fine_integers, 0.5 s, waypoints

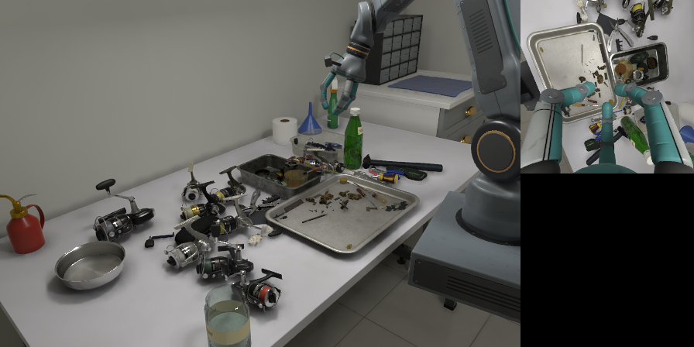R 520 -167 293, 27 25 -93, 62 -78 -3, 31, tips 0 -29 147, 18 10 147, -18 11 147. Camera 23 885 619, 53 -74 -41, -82 -57 -4
52044,-16667,29292,-27862,-9593,-5175,3122,0,-2905,14662,1805,1050,14689,-1805,1053,14688

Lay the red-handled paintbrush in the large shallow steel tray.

56749,-16590,21198,-31266,-11924,-1942,1671,0,-1863,14529,1165,627,14400,-1167,627,14400
